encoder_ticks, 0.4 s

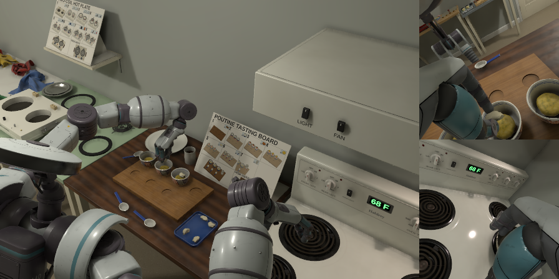R joints 109 122 -55 131 -100 92 -121, 341 -638 328, -1 0 -100, 63 -78 0, 119, tips 21 -14 152, 30 130 154, 6 130 155. L joints 122 7 -106 55 121 -115 -142, 773 13 114, 3 10 -99, 97 -22 1, 2, tips 22 -43 153, 24 -76 155, 9 -54 86. Torso joints 453. Camera -456 -780 1248, 74 34 -58, 41 -91 -1
3290,3434,1424,3544,907,3093,675,119,21,-14,152,30,130,154,6,130,155,3441,2128,844,2675,3420,741,428,2,22,-43,153,24,-76,155,9,-54,86,453

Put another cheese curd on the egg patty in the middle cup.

3290,3434,1424,3544,907,3094,675,119,21,-14,152,30,130,154,6,130,155,3446,2125,832,2664,3421,741,418,0,22,-44,152,24,-74,154,9,-54,86,453
